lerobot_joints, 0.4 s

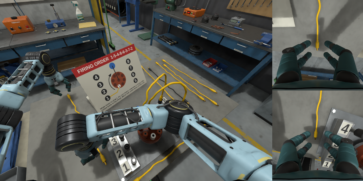R joints 62 -15 -85 100 60 -104 152, 235 166 118, 6 7 -100, 73 -68 0, 34, tips 18 -25 131, 19 25 131, -19 25 131, -19 -25 131. L joints 61 45 -43 52 58 -97 -52, 564 455 97, -1 -1 -100, -66 75 0, 34, tips 18 25 131, 19 -25 131, -19 -25 131, -19 25 131. Torso joints 753. Base. Head 0 49. Camera 132 2 591, 66 0 -75, 0 -100 0
{"right_j1.pos": 62.3, "right_j2.pos": -15.4, "right_j3.pos": -84.7, "right_j4.pos": 100.2, "right_j5.pos": 60.0, "right_j6.pos": -103.9, "right_j7.pos": 152.1, "right_grip.pos": 31, "right_thumb_x.pos": 18.3, "right_thumb_y.pos": -25.3, "right_thumb_z.pos": 130.9, "right_index_x.pos": 18.6, "right_index_y.pos": 25.3, "right_index_z.pos": 131.4, "right_middle_x.pos": -18.6, "right_middle_y.pos": 25.1, "right_middle_z.pos": 131.3, "right_ring_x.pos": -18.6, "right_ring_y.pos": -25.2, "right_ring_z.pos": 131.4, "left_j1.pos": 61.1, "left_j2.pos": 44.7, "left_j3.pos": -42.5, "left_j4.pos": 52.1, "left_j5.pos": 58.5, "left_j6.pos": -97.4, "left_j7.pos": -51.9, "left_grip.pos": 30, "left_thumb_x.pos": 18.4, "left_thumb_y.pos": 24.9, "left_thumb_z.pos": 131.1, "left_index_x.pos": 18.6, "left_index_y.pos": -24.9, "left_index_z.pos": 131.3, "left_middle_x.pos": -18.6, "left_middle_y.pos": -25.0, "left_middle_z.pos": 131.4, "left_ring_x.pos": -18.6, "left_ring_y.pos": 25.3, "left_ring_z.pos": 131.3, "t1.pos": 753.3, "forward.pos": 0.0, "left.pos": 0.0, "turn_left.pos": 0.0, "pan.pos": -0.1, "tilt.pos": 48.7}

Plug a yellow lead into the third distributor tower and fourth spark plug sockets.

{"right_j1.pos": 60.2, "right_j2.pos": -16.3, "right_j3.pos": -86.9, "right_j4.pos": 96.1, "right_j5.pos": 59.2, "right_j6.pos": -102.3, "right_j7.pos": 152.8, "right_grip.pos": 23, "right_thumb_x.pos": 18.3, "right_thumb_y.pos": -20.8, "right_thumb_z.pos": 130.9, "right_index_x.pos": 18.6, "right_index_y.pos": 19.8, "right_index_z.pos": 131.4, "right_middle_x.pos": -18.6, "right_middle_y.pos": 20.1, "right_middle_z.pos": 131.3, "right_ring_x.pos": -18.6, "right_ring_y.pos": -19.7, "right_ring_z.pos": 131.3, "left_j1.pos": 59.4, "left_j2.pos": 44.2, "left_j3.pos": -42.7, "left_j4.pos": 51.5, "left_j5.pos": 58.0, "left_j6.pos": -94.8, "left_j7.pos": -52.2, "left_grip.pos": 22, "left_thumb_x.pos": 18.3, "left_thumb_y.pos": 19.9, "left_thumb_z.pos": 131.1, "left_index_x.pos": 18.6, "left_index_y.pos": -20.0, "left_index_z.pos": 131.3, "left_middle_x.pos": -18.6, "left_middle_y.pos": -19.5, "left_middle_z.pos": 131.4, "left_ring_x.pos": -18.6, "left_ring_y.pos": 20.3, "left_ring_z.pos": 131.3, "t1.pos": 753.2, "forward.pos": 0.1, "left.pos": 0.0, "turn_left.pos": 0.0, "pan.pos": -0.1, "tilt.pos": 48.8}
